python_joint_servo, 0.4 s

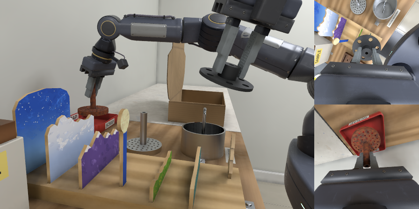R joints 5 66 37 35 -64 72 30, 752 -208 116, 36 -9 -93, 21 98 -1, 17. L joints -80 -2 -38 119 -24 60 165, 326 70 231, 28 -13 -95, -88 -43 -20, 30. Torso joints 449. Base. Camera 338 478 246, 26 -94 -21, -96 -27 4
right.servo_j([0.086, 1.153, 0.647, 0.602, -1.115, 1.252, 0.518])
right.gripper.move(0.017)
left.servo_j([-1.400, -0.028, -0.662, 2.072, -0.416, 1.054, 2.888])
left.gripper.move(0.030)
torso.move(0.449)
base.move(0.000, 0.000, 0.000)

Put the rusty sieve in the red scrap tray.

right.servo_j([0.081, 1.170, 0.644, 0.576, -1.115, 1.247, 0.506])
right.gripper.move(0.000)
left.gripper.move(0.000)
